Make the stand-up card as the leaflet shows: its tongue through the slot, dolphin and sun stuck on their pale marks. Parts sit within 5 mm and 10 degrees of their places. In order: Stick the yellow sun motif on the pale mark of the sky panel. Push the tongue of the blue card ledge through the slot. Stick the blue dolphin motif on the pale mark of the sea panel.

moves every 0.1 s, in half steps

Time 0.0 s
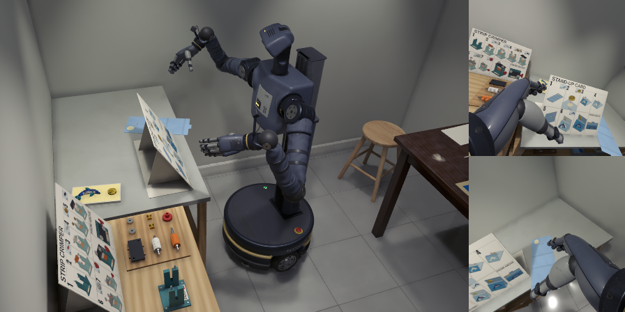C538 R443740732489564424409525534096t515488623i521606624m504606625r487607622l472604602e495764806 L492736582447549570583510555096t515512623i521394624m504394625r487393622l472396602e573787570

hold
R500496500 L500496500
R500484500e500484500 L500484500e500484500
R500468500e500468500 L500468500e502468501
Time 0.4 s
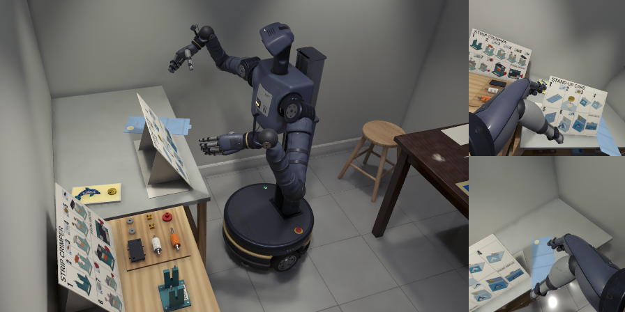C538 R443737732489564424409525534096t515488623i521606624m504606625r487607622l472604602e495763806 L492734582448549570583510555096t515512623i521394624m504394625r487393622l472396602e573786570

R502454501e500456500 L500454500e500456500
R502446501e496448502 L502446501e496450495
R500450500e496450502 L500450500e498452496
R498456499e499454502 L500456500e500456497
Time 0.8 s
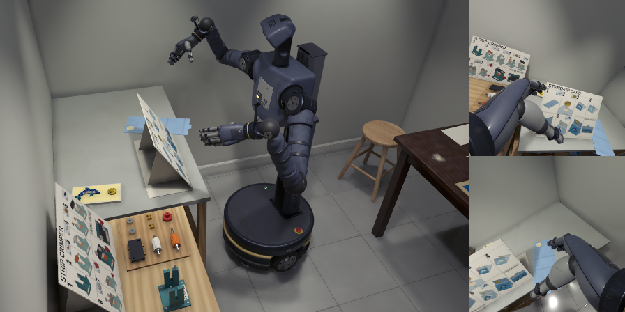C538 R443727732489564424409525534096t515488623i521606624m504606625r487607622l472604602e495753806 L492723582447549570583510555096t515512623i521394624m504394625r487393622l472396602e573776569

R500460500e500460500 L500460500e500460500
R500460500e500462500 L500460500e500460500
R500460500e500462500 L500460500e502460501
R500460500e502460501 L500460500e502460501
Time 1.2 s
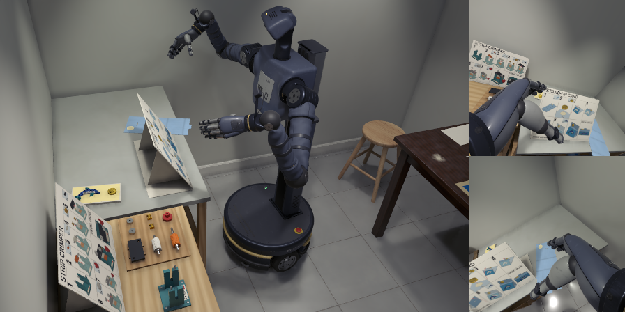C538 R443718732489564424409525534096t515488623i521606624m504606625r487607622l472604602e495744807 L492714582448549570583510555096t515512623i521394624m504394625r487393622l472396602e573767569

R500460500e502460501 L500460500e500460503
R500466500e504466498 L500466500e502464507
R500478500e505480496 L500478500e504476508
hold
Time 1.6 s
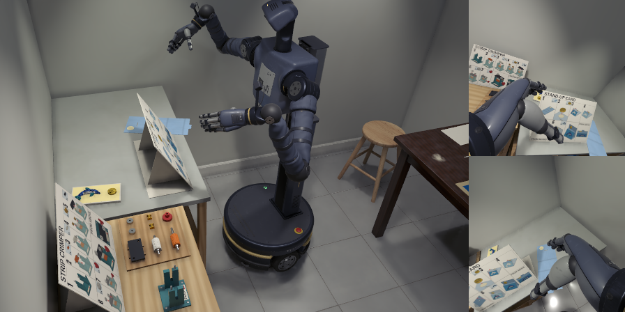C538 R443712732489564424409525534096t515488623i521606624m504606625r487607622l472604602e495737806 L492708582447549570583510555096t515512623i521394624m504394625r487393622l472396602e573760570

hold
R500500500
hold
hold
Rm500499500
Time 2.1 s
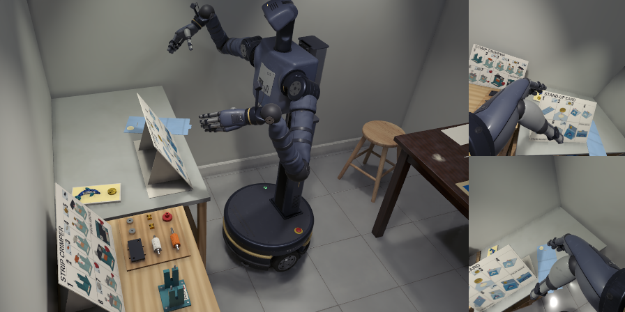C538 R443712732489564424409525534096t515488623i521606624m504606625r487607622l472604602e495737806 L492708582447549570583510555096t515512623i521394624m504394625r487393622l472396602e573760570

Ri498500500m500488501r500494501l500499500
Ri496500500m500457488r500467498l502482507
Ri495500500m502443464r502439474l505451500
Rm502458455r502446453l507438474
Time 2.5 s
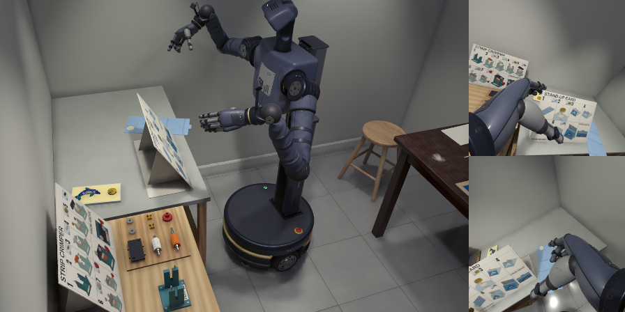C538 R443712732489564424409525534076t515488623i517605624m505552601r487554607l474566607e495737806 L492708582447549570583510555096t515512623i521394624m504394625r487393622l472396602e573760570

Ri498500500m502482467r504472453l505458454
Rl503485462
Rm500498493r500499492l500501483
Rr500500498l500501494
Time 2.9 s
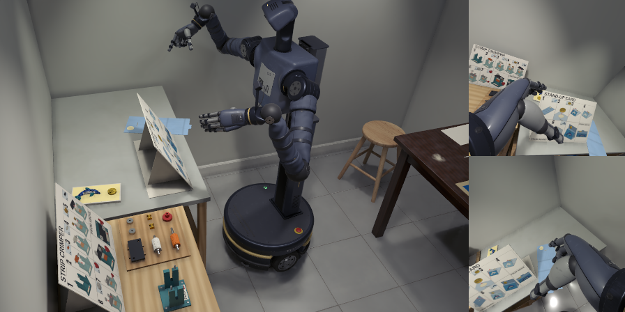C538 R443712732489564424409525534072t515488623i515605624m506543576r490540570l478539563e495737806 L492708582447549570583510555096t515512623i521394624m504394625r487393622l472396602e573760570

R497506498502496501500m500500497r500500498
R489520492508490503500r500500496l501500498
R478536486512482507500r500500498
R469550481517474510500r500500498 L500500500
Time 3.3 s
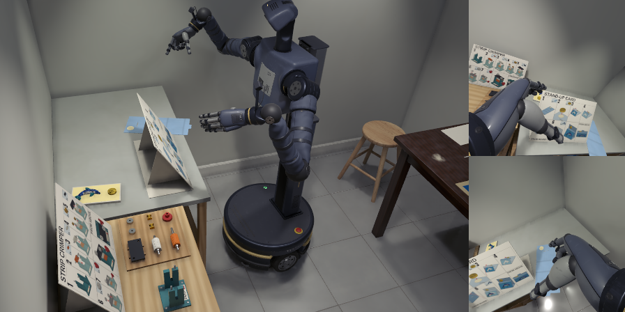C538 R440717730494569428406520526072t515488623i515606624m506544575r490540567l479539560e496738806 L492708582447549570583510555096t515512623i521394624m504394625r487393622l472396602e573760570

R464556481520472510500
R466558479520472510500
R467556480519472512500
R467556480519470512500
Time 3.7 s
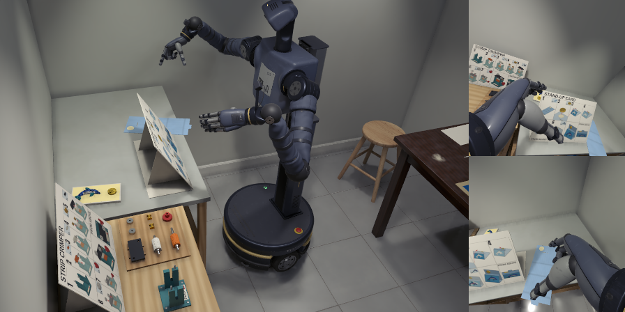C538 R433730726503578438401509507072t515488623i515606624m506544575r490540566l479539560e497738806 L492708582447549570583510555096t515512623i521394624m504394625r487393622l472396602e573760570

R466556479520470513500
R466556479522472511500
R467556477520472510500e484454508
R467556475519470512500e480440507
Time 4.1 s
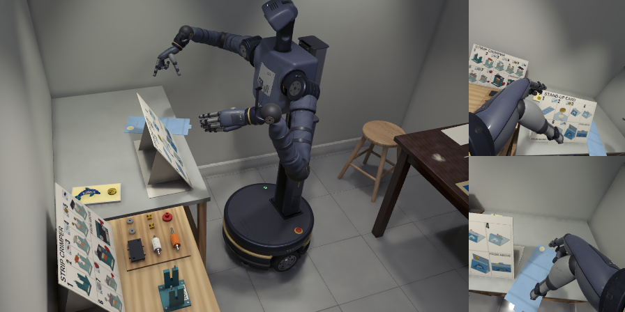C538 R426743721509587452401502486072t515488623i515606624m506544575r490540566l479539560e494731807 L492708582447549570583510555096t515512623i521394624m504394625r487393622l472396602e573760570

R470552477517474510500e478430506
R476540485513480510500
R480532490511484508500e481462496
R480530490510484507500
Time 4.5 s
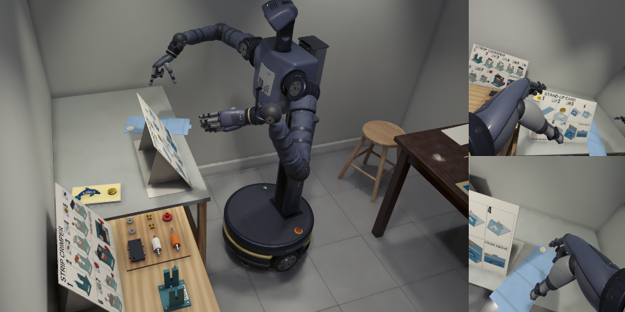C538 R421752719509592462404498471072t515488623i515606624m506544575r490540566l479539560e490719808 L492708582447549570583510555096t515512623i521394624m504394625r487393622l472396602e573760570

R476538485514480508500
R473552479518476509500 L500500500
R468556476520472510500
R467558477519472512500
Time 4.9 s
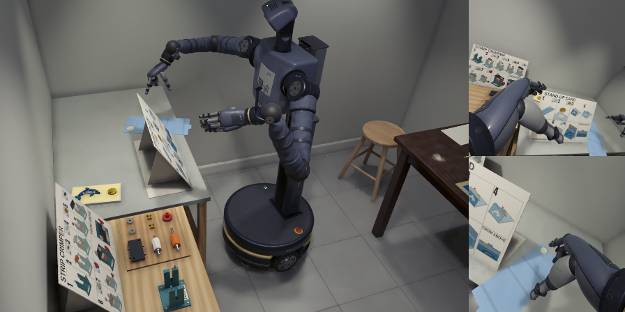C538 R415763715509597476412496453072t515488623i515606624m506544575r490540566l479539560e483733800 L492708582448549570583510555096t515512623i521394624m504394625r487393622l472396602e573760570

R470558477519472512500
R471558478519470512500
R469558479520470513500
R469560479522472511500
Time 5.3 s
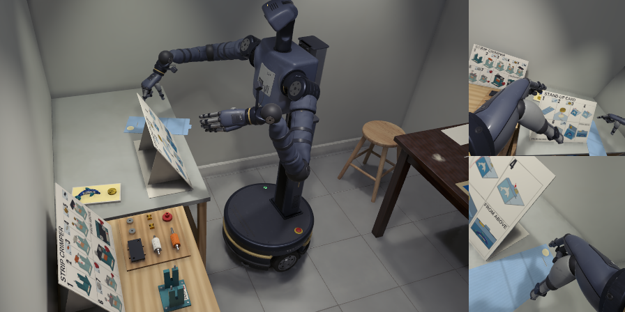C538 R408775711504600492424497435072t515488623i515606624m506544575r490540566l479539560e477742791 L492708582447549570583510555096t515512623i521394624m504394625r487393622l472396602e573760570

R473572479518476509500
R478586483514480508500
R487582490508486506500
R494564498
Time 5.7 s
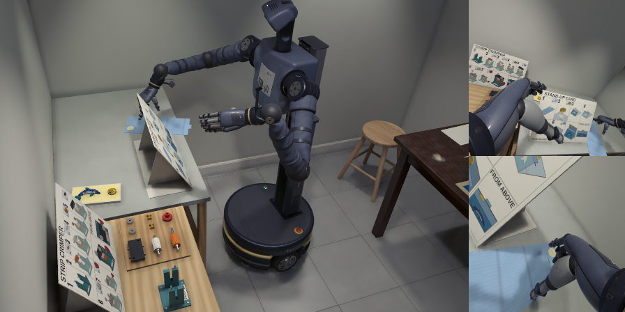C538 R404792708500600501434501425072t515488623i515606624m506544575r490540566l479539560e475749783 L492708582447549570583510555096t515512623i521394624m504394625r487393622l472396602e574760570

R499540502
R502518501
hold
hold
hold
